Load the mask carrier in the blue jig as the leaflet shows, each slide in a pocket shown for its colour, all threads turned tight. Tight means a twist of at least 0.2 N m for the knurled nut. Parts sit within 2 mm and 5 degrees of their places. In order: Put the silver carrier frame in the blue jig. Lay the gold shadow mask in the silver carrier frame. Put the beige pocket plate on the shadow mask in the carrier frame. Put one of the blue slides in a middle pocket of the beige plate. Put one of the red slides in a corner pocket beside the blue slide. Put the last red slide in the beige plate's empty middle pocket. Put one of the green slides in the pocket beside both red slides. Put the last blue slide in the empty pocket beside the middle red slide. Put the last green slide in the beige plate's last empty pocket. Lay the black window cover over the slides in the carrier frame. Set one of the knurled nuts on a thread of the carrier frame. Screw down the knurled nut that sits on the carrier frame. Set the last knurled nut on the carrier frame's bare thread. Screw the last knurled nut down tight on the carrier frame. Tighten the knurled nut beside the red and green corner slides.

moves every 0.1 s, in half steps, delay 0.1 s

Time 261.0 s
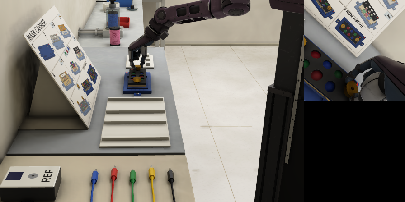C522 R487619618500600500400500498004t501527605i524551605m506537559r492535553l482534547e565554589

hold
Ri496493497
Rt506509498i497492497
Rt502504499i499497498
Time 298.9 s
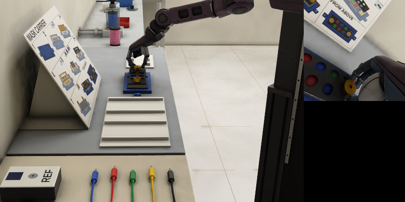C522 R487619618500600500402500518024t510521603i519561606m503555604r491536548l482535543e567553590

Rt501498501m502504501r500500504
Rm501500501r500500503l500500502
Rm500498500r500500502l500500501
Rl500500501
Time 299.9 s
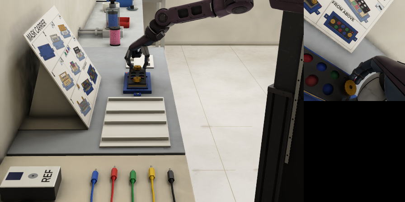C522 R487618618500600500401500513034t512516605i520563606m505563605r491534555l482533549e567552590

R500498498500448500500
R500498498500442500500
R499498496502442500500
R499496496502440500500
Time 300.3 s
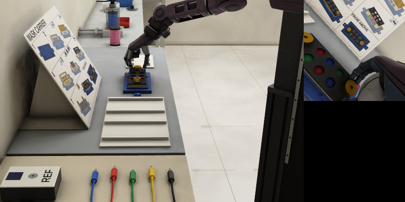C522 R487618618501600500402500479034t512516605i520563606m505563605r491534556l482533550e561551592

R501496496500442500500
R501496496500446500500
R500498498500452500500
R501498496500464500500
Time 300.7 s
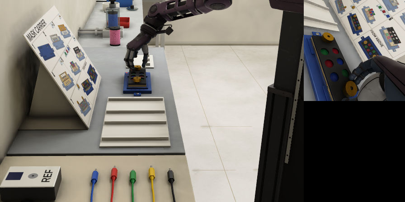C522 R487618618500600500418500442034t512516605i520563606m505563605r491534556l482533550e550550592

R501496496500478500500
R501498496502490498500
hold
hold
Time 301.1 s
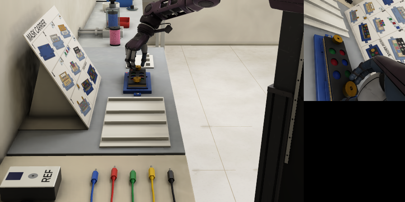C522 R487618618500600500430500429034t512516605i520563606m505563605r491534556l482533550e542548592

R501500496500500500500
R501502496t500505500i500494500m500495500
hold
Rt500505500i500494500
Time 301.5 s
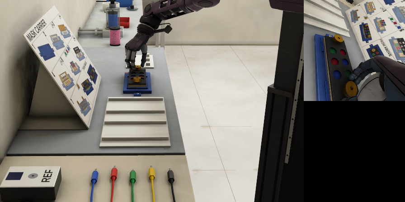C522 R487618618500600500430500428033t512516605i520562606m505562605r491534556l482533550e541548592

Rt500505500i500494500m500495500
Rt500505500i500498500m500495500
Rt500505500m500495500
Rt501506498i499494498m500498499
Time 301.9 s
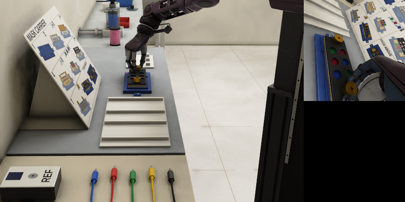C522 R486618618500600500430500428021t512522605i520556606m505556606r491534556l482533550e541548591

Rt502517494i499488496m500493496r500500498l501500498
Rt503522491i498486495m500490495
Rt502521492r500500497
R501498496500502500500t503522492i498486496m500490496l501500498
R500498498500514500500i498486496r500500498
R500498498502528500500m499489496r500500498l500500498
R501498496502534500500t504523492r500500498l500500498
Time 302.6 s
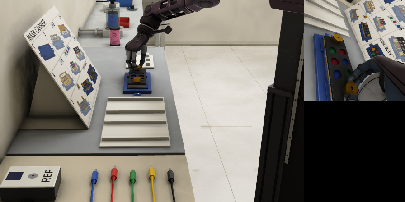C522 R487619618500600500428500431018t512524604i521555606m506555605r491533553l483533547e543548592

R503498496500536500500t505525491i497485495r500500498
R501498496500536500500t507528489i497484494m500488495r500500498l500500498
R500498498500534502500t508530487i497483494m500486494r500501498
R498496498500522502500t507529487r500501498l500501498
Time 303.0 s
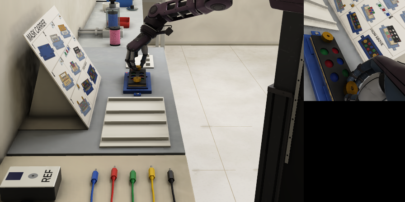C522 R487619618501600500413501451017t510524604i521554605m504555605r492533550l482533545e553550592

Rt508529487
Rr500501499
R501498496
hold
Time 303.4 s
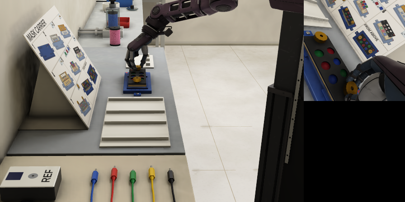C522 R487618618500600500409500459016t510525604i522552605m505555605r492534548l482534543e556551591

hold
Rt510529487i495484493m500485493r500501499l500501500
R500498498500504500500
R500498498500516498500
R500498498502528498500
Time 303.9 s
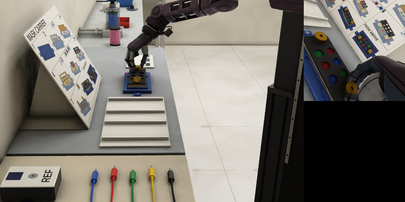C522 R487619618500600499408500461017t510524604i522553605m506555605r492536547l482535543e556551591

R501498496502536500500
R500498498500536500500t511530487
R500498498500524500500
Rt514530486
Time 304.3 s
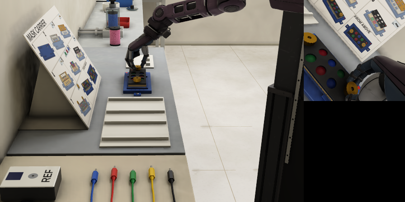C522 R487618617500600500402500482016t508525604i521552605m506555605r492536547l482535543e562551591

hold
hold
R500498500500508500500e501494504
R500498500500514500500t515530486
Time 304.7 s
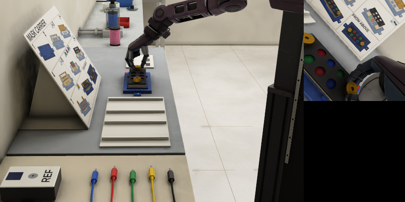C522 R487618617500600500401500484017t509524604i521552605m506555605r492536547l482535543e562551591

R500498498500512500500
hold
hold
hold
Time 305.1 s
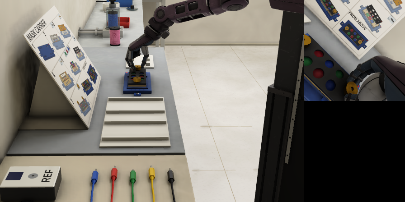C522 R487618617500600500400500490017t511524604i521552605m506555605r492536547l482535543e564551592

Rt499522490m498483492
Rt492509496i498487495m499487494
Rm499488495
Rt492510496i498487496
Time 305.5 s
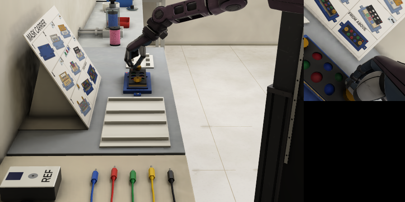C522 R485619617500600500400500490000t525544597i520547604m505550603r492536547l482535543e563551592

R504498499500500500500t492511494i496486495m499487494
Rt492512494m500486494
Rt493513493i497485494
Rt493513493
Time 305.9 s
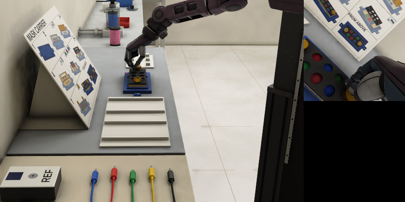C522 R485618616499600499400499491000t524544598i518546605m505549604r492536547l482535543e563551592

Rt493514493i498484493m499486493
Rt492515492i493484493m498486493
Ri494483493
Rt496512493i498486494m496487493
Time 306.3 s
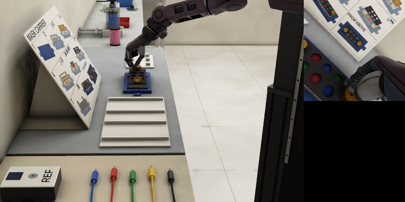C522 R485618617499600499400499491000t525543599i520546605m508548605r492536547l482535543e563551592

Rt494500499i498496498m497495497r500500501l500500501
R510500500t492481504i500511501m499507500r500499506l500499503
Rt490471504i501516501m501515500r500498507l500498504
Rt489469505i501516501m500515500l501498506
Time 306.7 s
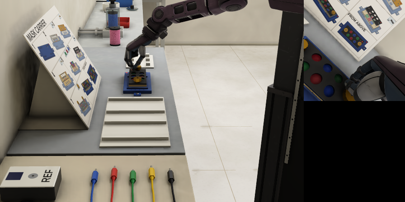C522 R485618616499600499400499491000t524541599i519551606m505551605r492535550l481535545e563551592

Rt488469504r500499504l501499504
Rt486472503m500503500r500500502l501499502
Rt492490500i500501499l500500501
Rt499503500
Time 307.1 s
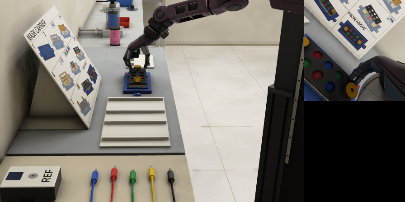C522 R486619618500600499400500491044t511507604i520564606m505564605r492534555l482533549e563551592

Rt503509501
Rt503508501i500499500
Ri500499500
hold
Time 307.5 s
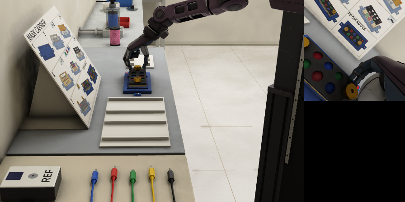C522 R486618617500600499400500491036t512514604i520563606m505563605r492534556l482533550e563551592

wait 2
R499498496
R497498493
hold
R499498496
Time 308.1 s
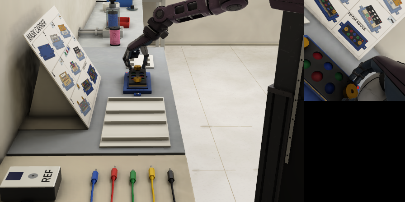C522 R486618617500600499400500491035t512516604i520563606m505563605r492534556l482533550e563551592

hold
hold
R506498503502492500500
R511498506502482500500
R511498506502474500500
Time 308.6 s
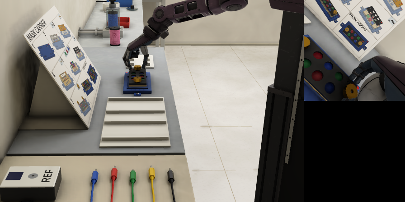C522 R486618617500600500401500487035t512516604i520563606m505563605r492534556l482533550e563551592

R506498503500472498500
R502498502500476498500
R502498500500482500500
hold
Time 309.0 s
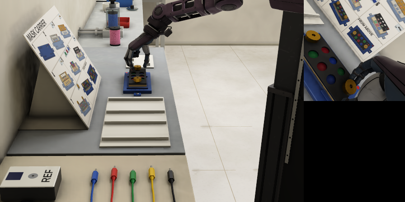C522 R487618619500600500405500470035t512516604i520563606m505563605r492534556l482533550e559550592

hold
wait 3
R500500498
hold
R500500498
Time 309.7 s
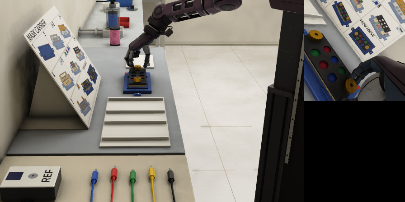C522 R488618619500600500405500468035t512516604i520563606m505563605r492534556l482533550e559551592

hold
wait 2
R497498493
R494498491t500504500i500494500m500496501
R496498491
